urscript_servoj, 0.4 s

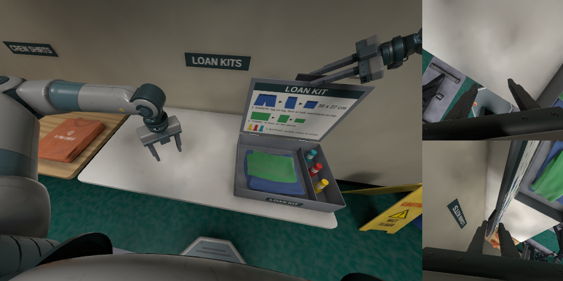R joints 85 59 -63 84 -63 72 -74, 712 -319 472, 35 70 -63, -89 4 -45, 29. L joints 91 49 -92 136 -95 92 -55, 451 223 257, 8 6 -100, 61 -79 0, 80. Torso joints 803. Base. Head 7 49. Camera 134 9 725, 65 8 -75, 12 -99 0
servoj([1.4898, 1.0295, -1.1064, 1.4609, -1.1023, 1.2489, -1.2968]) # right
rq_move(197) # right
servoj([1.5950, 0.8585, -1.6073, 2.3760, -1.6577, 1.6020, -0.9670]) # left
rq_move(96) # left
set_torso([0.803])
set_base([0.000, 0.000, 0.0000])
set_head([0.1211, 0.8510])

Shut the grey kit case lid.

servoj([1.4345, 1.2045, -1.1056, 1.7503, -1.0945, 1.1080, -1.2439]) # right
set_base([0.000, 0.000, -0.0002])
set_head([0.1208, 0.8496])
